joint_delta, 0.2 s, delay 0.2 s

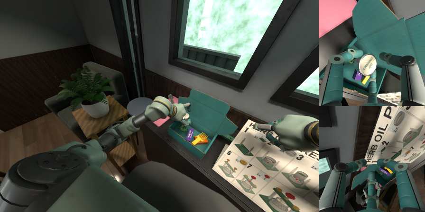R joints 96 53 -76 141 103 -111 -37, 468 -198 291, 64 9 -77, -73 40 -55, 30, tips 0 -23 147, 20 11 146, -20 11 146. L joints 37 27 -35 127 65 -107 -119, 542 96 156, 68 -35 -64, 57 -30 76, 50, tips 0 28 144, 32 -14 146, -33 -15 146. Torso joints 387. Base. Head 27 42. Camera 100 38 607, 65 34 -68, 46 -89 0

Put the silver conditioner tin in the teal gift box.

R500500500501500500501501t500500500i500501500m500500500 L495434444481445503494485t500500500i489502497m511502497 B500500500
